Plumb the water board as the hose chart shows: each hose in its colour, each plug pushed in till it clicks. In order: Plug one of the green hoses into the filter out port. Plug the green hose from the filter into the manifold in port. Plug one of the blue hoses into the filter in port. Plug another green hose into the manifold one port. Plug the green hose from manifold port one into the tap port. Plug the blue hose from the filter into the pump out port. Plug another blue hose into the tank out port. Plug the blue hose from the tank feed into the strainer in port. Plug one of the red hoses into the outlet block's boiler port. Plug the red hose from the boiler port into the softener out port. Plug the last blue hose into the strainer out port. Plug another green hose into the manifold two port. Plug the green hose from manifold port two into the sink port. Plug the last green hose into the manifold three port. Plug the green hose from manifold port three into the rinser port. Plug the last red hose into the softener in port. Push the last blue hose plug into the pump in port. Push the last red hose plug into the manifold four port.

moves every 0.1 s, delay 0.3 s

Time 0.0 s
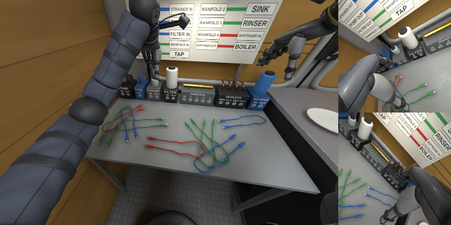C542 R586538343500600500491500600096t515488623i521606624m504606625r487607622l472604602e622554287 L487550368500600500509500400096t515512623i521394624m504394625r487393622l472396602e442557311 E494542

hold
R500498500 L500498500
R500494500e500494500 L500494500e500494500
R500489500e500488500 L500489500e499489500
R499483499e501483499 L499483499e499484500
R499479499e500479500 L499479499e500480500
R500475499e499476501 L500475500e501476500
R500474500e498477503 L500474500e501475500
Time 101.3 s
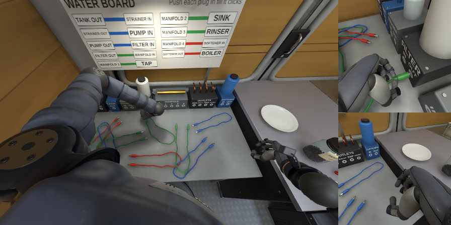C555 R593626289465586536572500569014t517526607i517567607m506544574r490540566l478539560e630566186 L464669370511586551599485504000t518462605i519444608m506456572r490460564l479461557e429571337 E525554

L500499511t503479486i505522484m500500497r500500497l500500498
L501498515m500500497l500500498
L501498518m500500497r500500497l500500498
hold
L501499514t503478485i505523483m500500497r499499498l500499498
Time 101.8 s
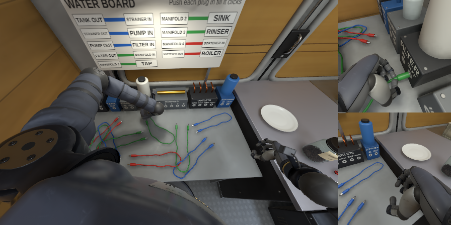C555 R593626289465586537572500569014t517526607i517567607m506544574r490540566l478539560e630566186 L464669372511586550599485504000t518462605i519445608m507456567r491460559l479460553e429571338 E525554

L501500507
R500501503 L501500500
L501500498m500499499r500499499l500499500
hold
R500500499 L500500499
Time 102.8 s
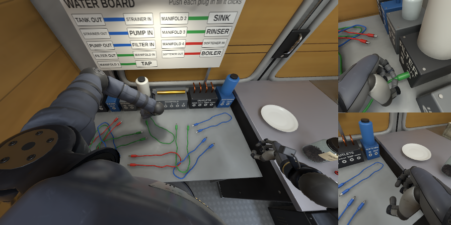C555 R593627289465587536572500569014t517526607i517567607m506544574r490540566l478539560e630565186 L464669371511586551599485504000t518462606i519445609m507455562r490457556l478458551e429571337 E525554

Lt500510501i499489499r500501505l501502506
Lt499511501i498489500m500500505
Lt499505500i499496501r500500502l500500502
Lt500501500r500500502l500500502
Lt500499500i500501500r500500502
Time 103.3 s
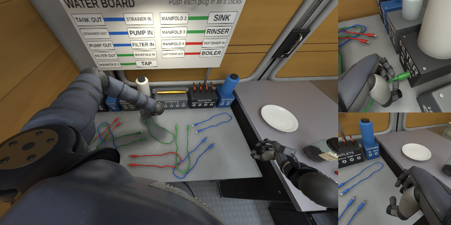C555 R593627289465586536572500569014t517526607i517567607m506544574r490540566l478539560e630566186 L464669371511586551599485503009t518470607i518436607m507456573r490459563l479461558e429571337 E525554

L500499500t500499500i500501500
L500497499r500501501
L499490494
L498482486500499500500
L498478475500496502500
L499480465500492504500t500502500i500499500
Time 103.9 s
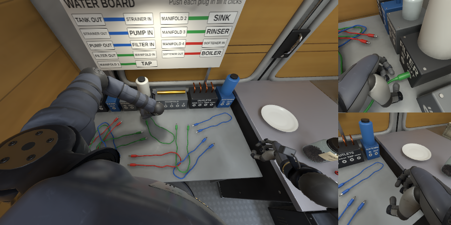C555 R593627289465586536572500569014t517526607i517567607m506544574r490540566l478539560e630566186 L464667370511586551599485503012t518472607i517434608m507456574r490460566l479461560e428570337 E525554

L501490458499487507500
L503500456498484508500i500499500
L504505464498486507500
L503506474498490506500
L501503486499494503500
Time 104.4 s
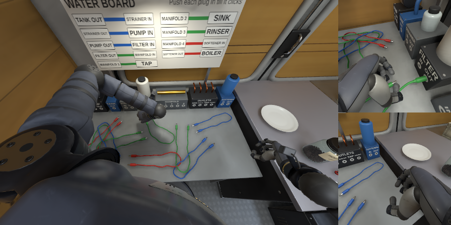C555 R593626289465587536572500569014t517526607i517567607m506544574r490540566l478539560e630566186 L463659355500586551598491515013t517473606i517433608m507456574r490460566l479461560e428569337 E525554

L500501495
hold
hold
hold
hold
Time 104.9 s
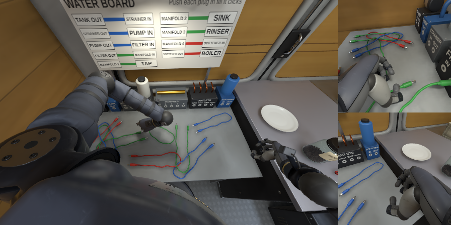C555 R593627289465587536572500569014t517526607i517567607m506544574r490540566l478539560e630566186 L463661343485587548595499531014t517474607i517433608m507456574r490460566l479461560e434575337 E525554

L497512508
L495524516500499500500
L495527516
R500500501 L496526512
L498522507
L499517502e508507499
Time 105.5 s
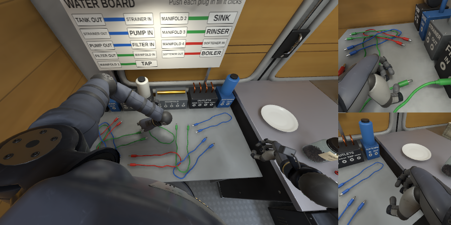C555 R593627289465586536572500569014t517526607i517567607m506544574r490540566l478539560e630566186 L462667348484587548595500532014t517474607i517433608m507456574r490460566l479461560e435577337 E525554

L500514500
L500512500
L500508499
Lt499500500
Lm499500501
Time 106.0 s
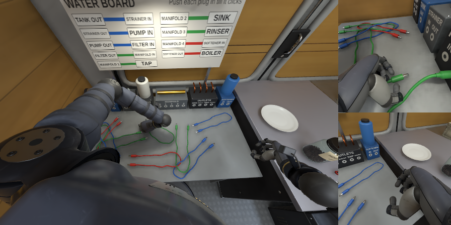C555 R593626289465586536572500569014t517526607i517567607m506544574r490540566l478539560e630566186 L461678350484586548595500532014t518474606i518433607m507456574r490460566l479461560e439583335 E525554

Li499499501
Lt498500500
L500502500
L500501500t499496500i500503501
Lt499495501i500504501
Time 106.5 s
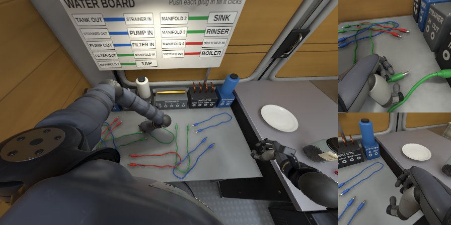C555 R593626289465586536572500569014t517526607i517567607m506544574r490540566l478539560e630566186 L461678350484586548595500532014t518474606i518433607m506457574r490460566l479461560e439583335 E525554

L500501500i500504500
Lt500497500i500505500
Li501505500
Lt500498500i501505500
Lt499498500i500505500
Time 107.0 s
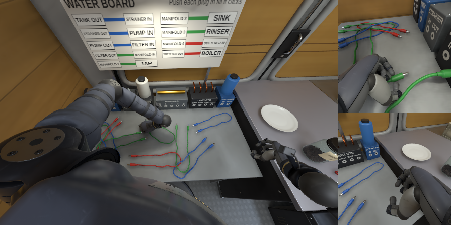C555 R593626289465586536572500569014t517526607i517567607m506544574r490540566l478539560e630566186 L461678350485587548595499532008t518469607i518436608m506457574r490460566l479461560e439583335 E525554

Lt499500500i500501500
Lt500496498i501505498m500500498r500500498l500500498
L500499500t501491496i502508496m501500497r500500497
L500487500t501487494i502512494m501500497r500500497l501500497
L501473500t501489495m500500497r500500497
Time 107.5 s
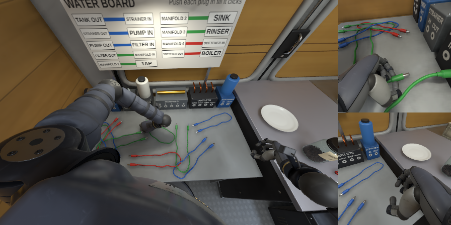C555 R593626289465586536572500569014t517526607i517567607m506544574r490540566l478539560e630566186 L461678350485587548595499532004t518468606i519441608m506457574r490460565l479461560e439583335 E525554

L505464500500502499500t500493497i500507497m500500497r500500497l501499497
L512460500500505498500t500494497i500506497m500500497r500500497
L527468501500510495500t501493496i501507496m500500497r500500497l500500498
L541482503499515493500t501491496i502509495m500500497r500499497l500500498
L542497512498516492500t501493497i502508496m500500497l500500498
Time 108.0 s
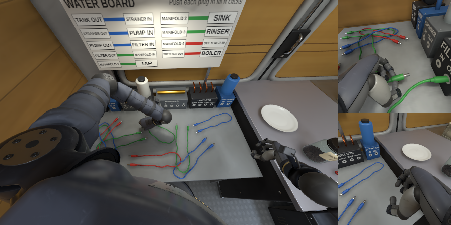C555 R593626289465586536572500569014t517526607i517567607m506544574r490540566l478539560e630566186 L463666350487587548596498530002t517466606i518442608m506457569r490460561l479460555e436577337 E525554

L535509521498513493500t501495498i501506497m500500497r500499498l500499498
L522515527498508496500i501507497l500499498
L509517529498504498500t501493497i501508496m500499498r499499499
L502515527499502499500t501491496i502509495l500499499
L499512522499501499500t501490495i502510494m500499499r499499499
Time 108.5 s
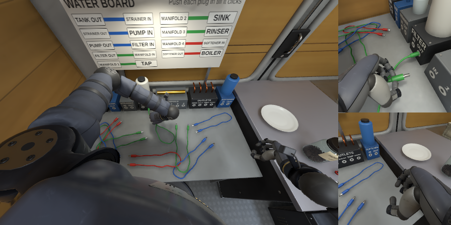C555 R593626289465586536572500569014t517526607i517567607m506544574r490540566l478539560e630566186 L483662356509588546599487506002t518466606i519442608m506456564r491459557l479459552e440572339 E525554

L499507512t501489494i502511493r500498499
L500502504t501490495i501510494
Lt501492496i500509496
Lt501495498i499505498
hold
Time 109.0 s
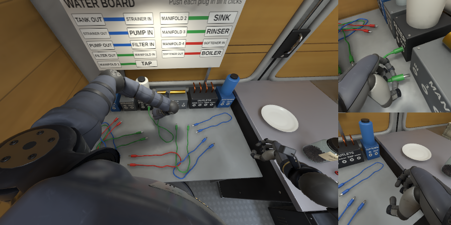C555 R593626289465587536572500569014t517526607i517567607m506544574r490540566l478539560e630566186 L484668368512589543599485504002t517466606i520442607m506455563r490457556l478458551e444575338 E525554

L499500500i501506497
L499500501500499500500
L499501504499494500500
L499502507499491501500
L500502507499494501500
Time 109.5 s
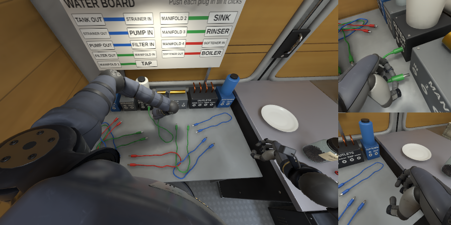C555 R593626289465586536572500569014t517526607i517567607m506544574r490540566l478539560e630566186 L484668368512589544599485504003t517466606i518442608m506455563r490457556l478458551e444575338 E525554

L500500506
L500500506
L499500506
hold
hold
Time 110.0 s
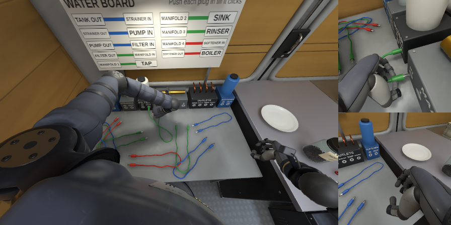C555 R593626289465587536572500569014t517526607i517567607m506544574r490540566l478539560e630566186 L483669372507590543598486513003t517466606i519442608m506455563r490457556l478458551e446576338 E525554

L500500501505499500500
L500499503508499500500t501492496i501509495
L500499507506500500500t502490495i502511494
L499500510t502493497i502508496
L499500507t501498499i501503499
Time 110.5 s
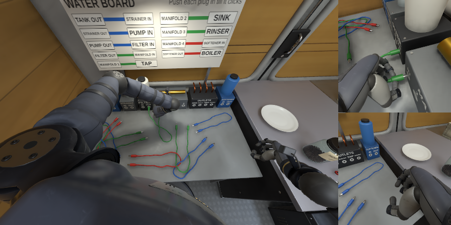C555 R593626289465586536572500569014t517526607i517567607m506544574r490540566l478539560e630566186 L483669373507588547598486513003t517466606i518442608m506455563r490457556l478458551e446576338 E525554

L500500500t500501500i499499500
L500500493501505500500t500503500i499498500e497496501
L500500487501509500500e494495501
L500499489500506500500t500501500e496496501
L500499496500502500500t500499500i500499500m500501503r500502502l500501502
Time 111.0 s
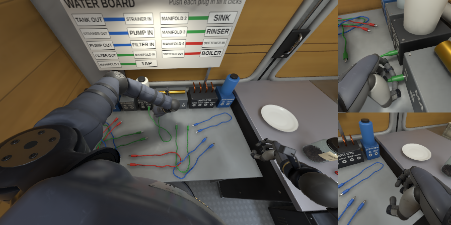C555 R593626289465587536572500569014t517526607i517567607m506544574r490540566l478539560e630566185 L483669373508586551598485509005t517468606i518440608m506455563r490457556l478458551e446576338 E525554

Lm500501506r500501504l501502503
Lt501496500i501505500m500501511r500502510l501503508
Lt501495501
L500500500i500505500r500501505
Lt500497500i500505500
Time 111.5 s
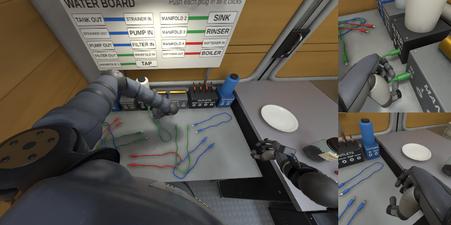C555 R593626289465586536572500569014t517526607i517567607m506544574r490540566l478539560e630566186 L483668371511586551599485504005t517468606i518439608m506456567r490458559l479460554e445575339 E525554

Lt500498497i501505497
Lt501488492i503513491m500500497r500500498l500499498
Lt503479486i505520485r500500497l501500497
Li505520485m500500497r500500497l501500497
L500499501t502484490i504517489m500500497r500500497l501499497
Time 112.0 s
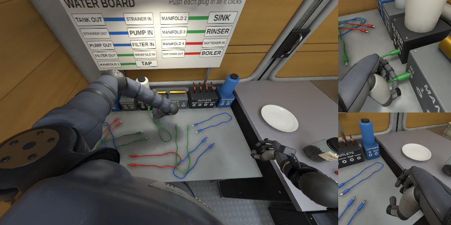C555 R593626289465586536572500569014t517526607i517567607m506544574r490540566l478539560e630566186 L484668371511586550599485504000t518464606i519445608m507457574r490460566l479461559e445575339 E525554

Lm500500497r500500497l501500497
L500499503t502488493i503513492m500500497r500500497l500500498
L500499506t502485491i504515490m500500497r500500497l500500498
L500498511t502483489i504517488m500500497l500499498
L500498515t503481488i505519486m500500497r500499497
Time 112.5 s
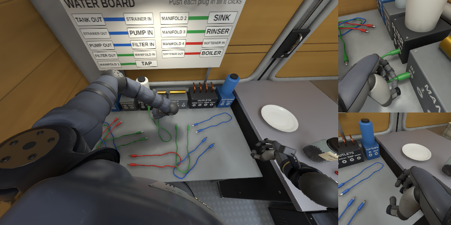C555 R593626289465586536572500569014t517526607i517567607m506544574r490540566l478539560e630566186 L484669371511586550599485504000t518463606i519446608m507457569r490460561l480461554e445575339 E525554

L500498517t503479486i505521484m500500497l500499499
L500498515t503478485i505522483m500499498l500499499
L500498513r499499499
L500499506m500499499l500499499
L500499499
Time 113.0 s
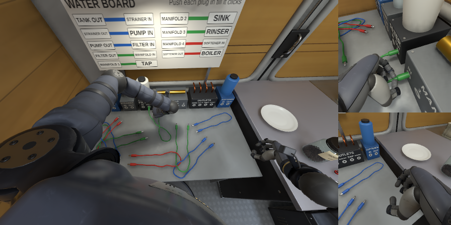C554 R593626289465586537572500569014t517526607i517567607m506544574r490540566l478539560e630566187 L484669373511586549599486504000t517463606i519446608m507456563r490459557l479459552e446575340 E525554

L500500498r500498499
L500500498
Lt503480486i505521484
Lt502483490i504518488
Lt502485491i504516489
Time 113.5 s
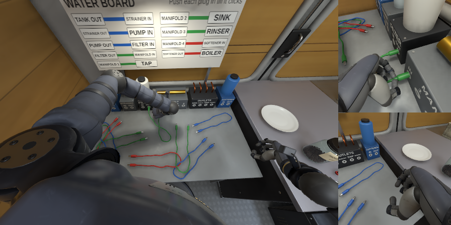C555 R593626289465587536572500569014t517526607i517567607m506544574r490540566l478539560e630566185 L484669371511586551599485504000t518463606i519446608m507455563r490457556l478458551e445575338 E525554

Lt501490495i502510493m500500502r500501502l500501501
Lt500500499i500498497m500502507r500501504l501502506
Lt500508501i499489499m499500508r500504507l501502505
L500499499t499510501i498489499m499499507r500502507l500501507
Lt499509502i498491501m500500506r500501505
Lt500503499i499497500r500499503l500500502
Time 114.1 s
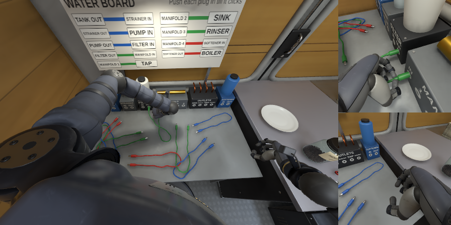C555 R593626289465587536572500569014t517526607i517567607m506544574r490540566l478539560e630566186 L484668372511586550599485504000t518464606i520444607m507457567r490458559l479460554e445575338 E525554

Lt500500499m500500501r500500502l501500501
Lt500499499
hold
L500498498m500500501
L499491489
L499484478
L498478470
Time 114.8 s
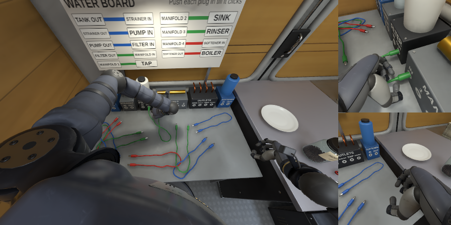C555 R593626289465586536572500569014t517526607i517567607m506544574r490540566l478539560e630566186 L483668371511586550599485504012t518472606i517434607m506456574r490460566l479461560e445575339 E525554

L498475467t500502500i500499500
L498477470
L499482477
L499491488
L500498497
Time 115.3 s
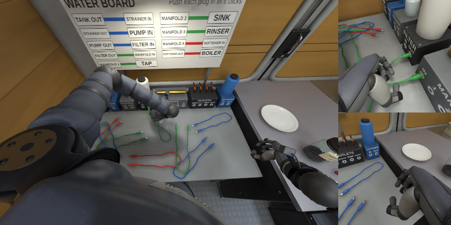C555 R593626289465586536572500569014t517526607i517567607m506544574r490540566l478539560e630566186 L483659359511586550599485504012t518472606i517434607m506456574r490460566l479461560e440571339 E525554

L500500500
hold
hold
L504499496500501500500
L513496488500503500500e514495503
L523493477499506500500e525493504
